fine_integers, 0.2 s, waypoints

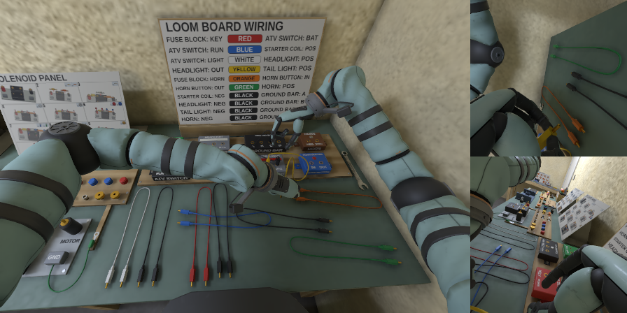R 486 -152 183, -39 23 -89, 31 95 11, 12, tips 13 22 105, 13 57 105, 5 37 62. L 382 -147 108, 45 -18 -88, 30 95 -4, 0, tips 14 -29 90, 16 -47 91, 5 -37 53. Base. Head -3 43. Camera 123 -6 544, 67 -4 -74, -5 -100 0
48621,-15220,18265,-3924,-26712,-2400,1243,1278,2163,10469,1277,5663,10547,505,3667,6240,38239,-14733,10788,3862,26196,-1576,43,1432,-2904,8996,1574,-4673,9066,514,-3742,5322,0,0,0,-517,7485

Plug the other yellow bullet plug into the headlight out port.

47420,-15000,17890,-3024,-25512,-2948,1242,1273,2175,10468,1241,5724,10552,496,3653,6229,42193,-13697,11643,4494,24603,-1857,0,1687,-4691,7890,1865,-3145,8053,515,-3748,5319,21,-2,0,-521,7478
